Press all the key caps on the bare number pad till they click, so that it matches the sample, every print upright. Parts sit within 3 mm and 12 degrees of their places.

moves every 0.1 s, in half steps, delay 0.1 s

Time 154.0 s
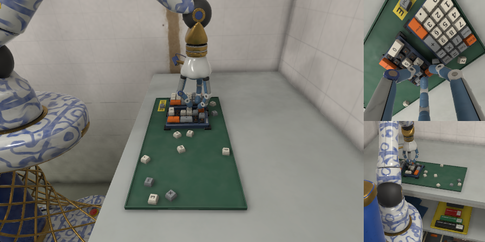C533 R510581401500600500598500521023t500481647i517510647m483509647e439478395

R503492512500562500500
R504496516500580498500
R507498519500592498500
R507498519500598498500
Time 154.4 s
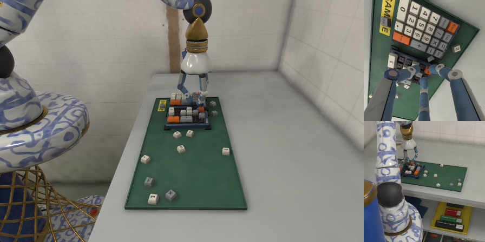C533 R511579404500600500595500470023t500481647i517510647m483509647e438480400

R507498519500600498500
R505498519501598498500
R505500519501596498500
R506500517500586500500
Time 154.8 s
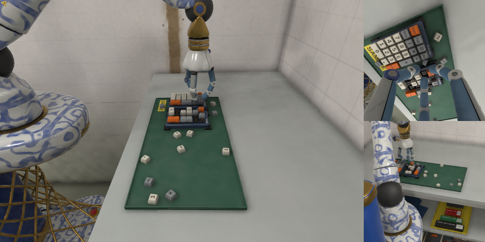C533 R512579409500600500548500413023t500481647i517510647m483509647e438482407

R503500514500572500500
R502500510500550498500
R501498506500530498500
R500500502500514500500
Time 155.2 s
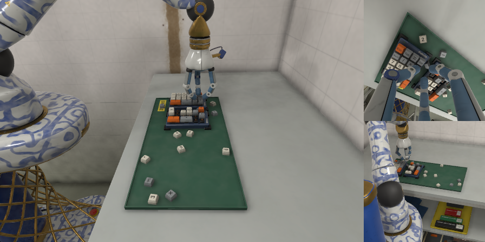C533 R513579412500600500503500400023t500481647i517510647m483509647e438484411

R500500500
hold
hold
Rt500504501i503502500m497502500
Rt500510496i503502499m497502499
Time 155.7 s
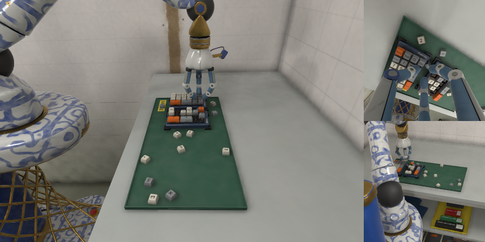C533 R513579412500600500499500400023t500481647i517510647m483509647e438484411

Rt500512494
Rt500512493i503502499m496503500
Rt500512493i504502500m495503501
Rt500511492i505502501
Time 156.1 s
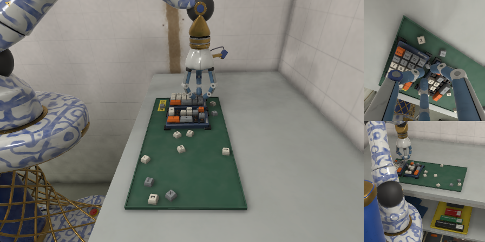C533 R513579412500600500499500400019t500495641i520512646m479512646e438484411

Rt500511492
Rt500510491
Rt500509491i501501500
Rt500509490
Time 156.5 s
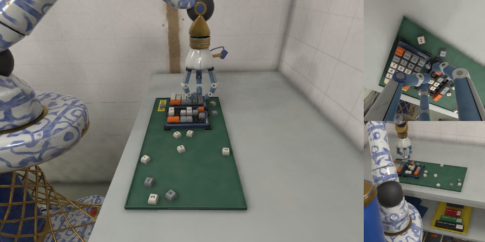C533 R513579412500600500499500400027t500509630i524514647m476514647e438484411

Rt500508490
Rt500507493
Rt500505495
Rt500507493
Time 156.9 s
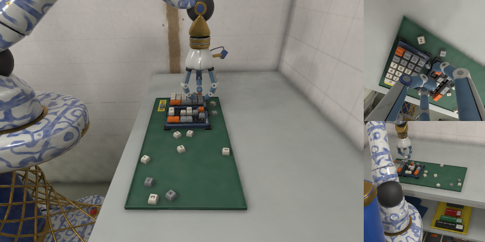C533 R513579412500600500499500400034t500519620i525514647m476514647e438484411

Rt500506493
hold
Rt500502496
hold
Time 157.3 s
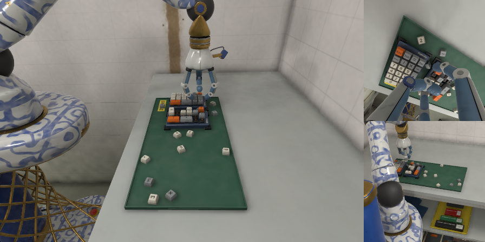C533 R513579412500600500499500400038t500525612i525514647m476514647e438484411

Rt500501497
Rt500501497
hold
Rt500501497
Rt500501497
hold
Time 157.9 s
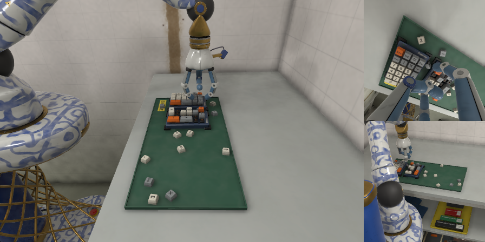C533 R513579412500600500499500400040t500527606i525514647m476514647e438484411

Rt500501497
hold
Rt500501497
hold
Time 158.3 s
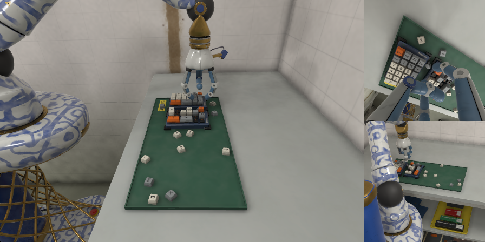C533 R513579412500600500499500400040t500528603i525514647m476514647e438484411

Rt500500499
hold
hold
hold
hold
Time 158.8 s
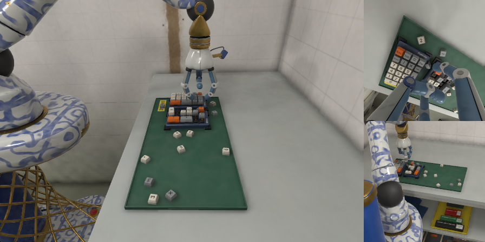C533 R513579412500600500499500400040t500528602i525514647m476514647e438484411

Rt500500499
Rt500501500
Rt500500501
Rt500500501
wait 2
Rt500500499
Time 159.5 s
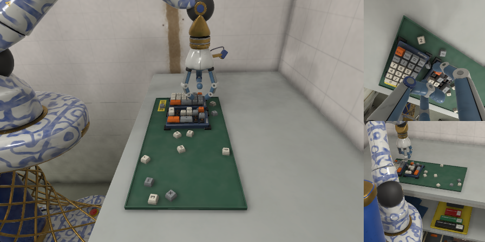C533 R513579412500600500499500400040t500528602i525514647m476514647e438484411

hold
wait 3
Rt500500501
hold
Rt500500499
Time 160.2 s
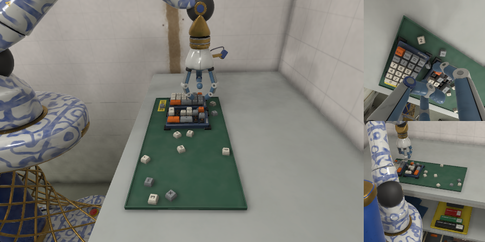C533 R513579412500600500499500400040t500528602i525514647m476514647e438484411

Rt500500499
hold
Rt500500501
hold
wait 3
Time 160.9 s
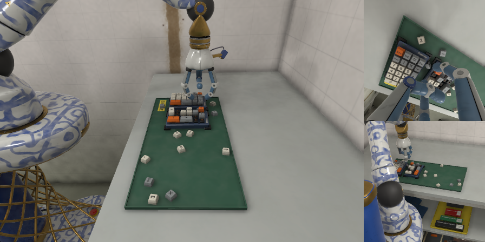C533 R513579412500600500499500400041t500529602i525514647m476514647e438484411

Rt500500499
hold
Rt500499500
Rt500500501
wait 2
Rt500500499
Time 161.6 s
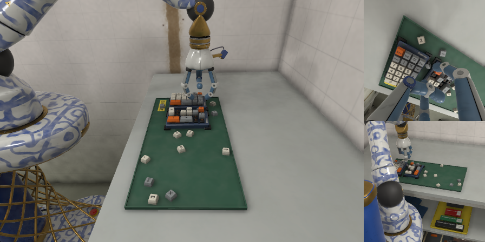C533 R513579412500600500499500400040t500528602i525514647m476514647e438484411

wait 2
R500512500e502508508
R500522500t500500501
hold
R500504498
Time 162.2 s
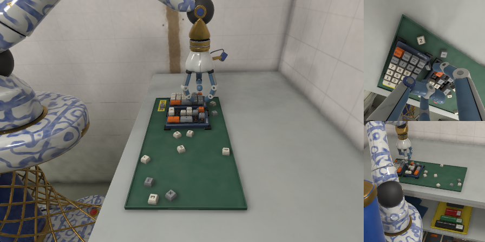C533 R513582412500600500500500400040t500528602i525514647m476514647e438486412

Rt500500499
R500500500
hold
R500500500
R500504500t500500501
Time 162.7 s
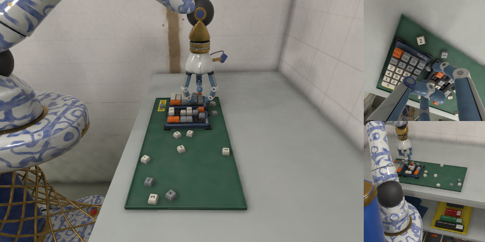C533 R513582412500600500499500400040t500528602i525514647m476514647e438486412

R500508500
R500510500
R500510500t500500499
R500510500
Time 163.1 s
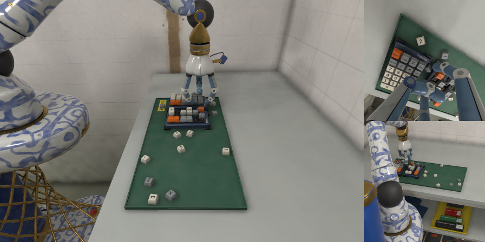C533 R513584412500600500499500400040t500528603i525514647m476514647e439487412

R500510500
R500510500t500500501
R500510500
R500510500
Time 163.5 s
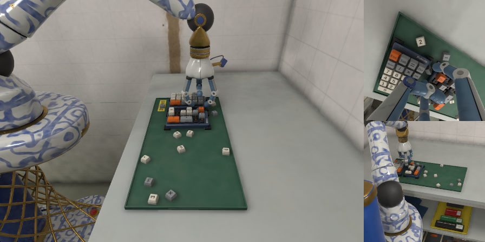C533 R513587412500600500499500400041t500529602i525514647m476514647e440488412

R500510498
R500510498t500500499
R500510500
R500510500
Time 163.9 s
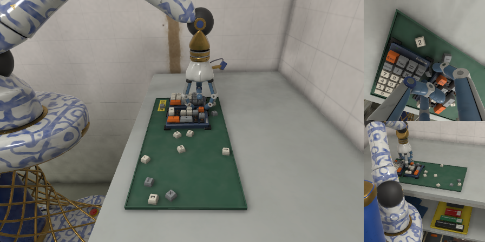C533 R513589412500600500499500400041t500528602i525514647m476514647e440489413

R500506500
R500502500t500500501
hold
hold
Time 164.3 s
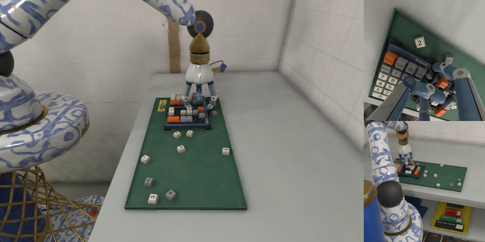C533 R513590412500600500499500400041t500528602i525514647m476514647e441489413

Rt500500499
hold
R498500500
Rt500500501
R494498499
R490498500
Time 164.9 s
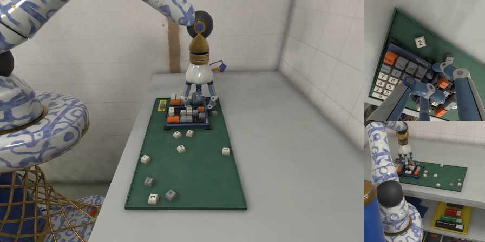C533 R513590412500600500499500400041t500529602i525514647m476514647e440489413

R488500501
R489500498t500500499
R489500498
R487500499
